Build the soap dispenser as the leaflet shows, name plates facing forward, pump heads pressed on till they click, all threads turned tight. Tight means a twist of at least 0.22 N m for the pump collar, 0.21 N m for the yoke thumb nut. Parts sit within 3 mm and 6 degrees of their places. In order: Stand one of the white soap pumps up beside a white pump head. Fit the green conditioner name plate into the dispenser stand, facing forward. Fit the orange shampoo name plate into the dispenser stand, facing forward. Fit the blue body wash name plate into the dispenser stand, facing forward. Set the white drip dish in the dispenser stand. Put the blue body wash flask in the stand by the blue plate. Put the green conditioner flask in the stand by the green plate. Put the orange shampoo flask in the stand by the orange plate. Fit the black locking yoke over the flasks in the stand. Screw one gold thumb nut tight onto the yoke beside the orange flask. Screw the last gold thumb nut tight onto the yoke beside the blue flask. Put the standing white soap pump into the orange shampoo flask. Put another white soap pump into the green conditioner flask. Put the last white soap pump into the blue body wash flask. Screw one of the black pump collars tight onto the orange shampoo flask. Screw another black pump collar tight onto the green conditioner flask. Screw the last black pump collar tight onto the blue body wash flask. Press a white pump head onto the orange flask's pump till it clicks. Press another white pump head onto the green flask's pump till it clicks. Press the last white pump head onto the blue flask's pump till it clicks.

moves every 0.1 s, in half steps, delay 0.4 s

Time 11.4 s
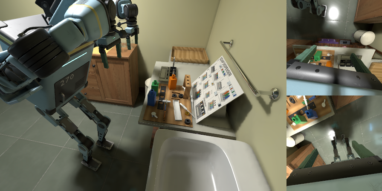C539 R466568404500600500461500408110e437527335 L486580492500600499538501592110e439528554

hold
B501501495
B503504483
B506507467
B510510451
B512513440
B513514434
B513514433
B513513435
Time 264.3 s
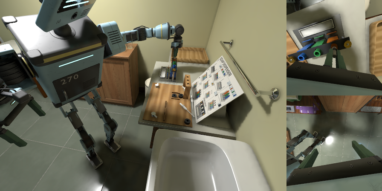C539 R408587321515599501505500400110e330557300 L574621536499600500566501575011e499572534

L500508500
L500510500
L500508500
L500504500
hold
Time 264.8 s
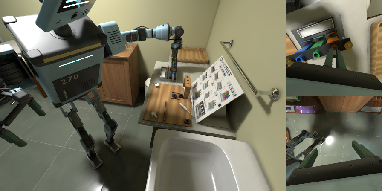C539 R408587321515599501505500400110e330557300 L574623536499600500566501575011e498572534

hold
L500502500500500500513
hold
hold
hold
hold
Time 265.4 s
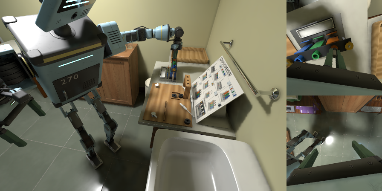C539 R408587321515599501505500400110e330557300 L574624536499600500566501575011e498572534

L500496500
L500490500
L500478500
L500464497
L500452489499502499500
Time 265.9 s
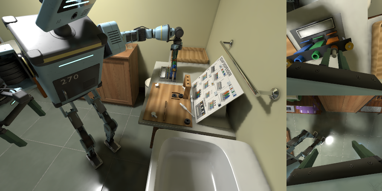C539 R408587321515599501505500400110e330557300 L574625536499600500566501575024e498572534

L498448470497502497500
L494464439491504495500
L492482410488506492500
L490498388486508489500e486508509
L489506376484508488503
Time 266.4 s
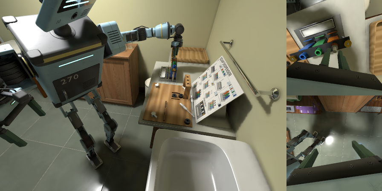C539 R408587321515599501505500400110e330557300 L574616535500600499567501574024e498572534

L486512373483508486500
L488512370483510486500
L487512372481510488500
L487510372481510488500
L488512370483510486500
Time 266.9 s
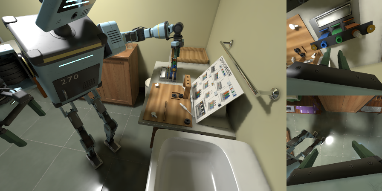C539 R408587321515599501505500400110e330557300 L572613507509599488572502570027e495575536

L488510370483510486500
L487510369481508488500e526482484
L487510369481510488500e533470479
L487512372483510486500
L486512373483510486503
